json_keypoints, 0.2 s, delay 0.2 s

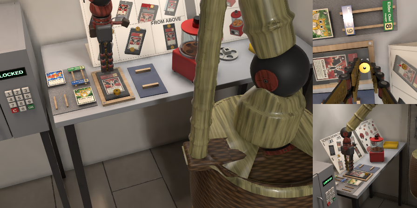R 520 413 49, 0 2 -100, 99 14 0, 22. Camera -567 368 775, 75 -10 -65, -13 -99 0
{"arm": {"points": [520.2, 410.8, 168.8, 499.3, 410.2, 48.8, 541.3, 416.0, 48.9]}}

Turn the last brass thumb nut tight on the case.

{"arm": {"points": [520.1, 409.7, 167.8, 506.3, 424.4, 48.0, 534.4, 398.0, 47.7]}}
